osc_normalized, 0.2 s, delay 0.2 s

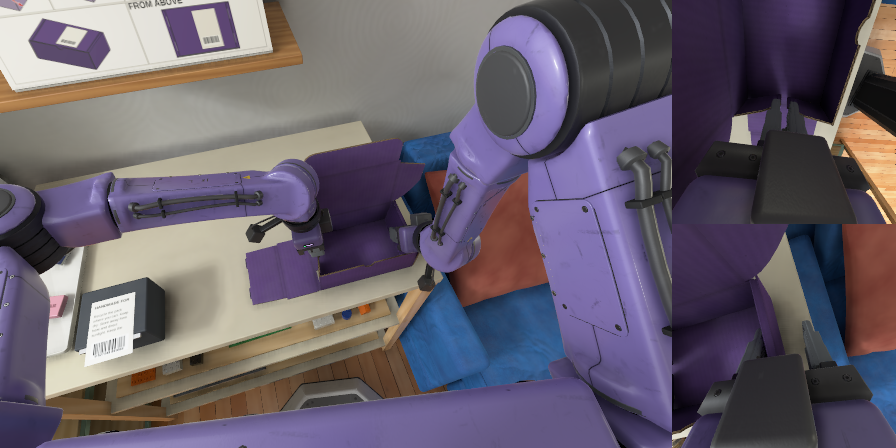R 472 -208 812, 61 5 -79, 7 -100 -1, 51. L 434 1 848, 4 -14 -99, -100 -7 -3, 12. Base. Head -6 57. Camera 117 -7 1419, 54 -6 -84, -11 -99 0

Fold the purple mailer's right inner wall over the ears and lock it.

[0.005, -0.004, 0.001, -0.009, -0.002, 0.001, 0.77, 0.000, 0.000, 0.000, 0.000, 0.000, 0.000, 0.71, 0.000, 0.000, 0.000, 0.000, 0.000]
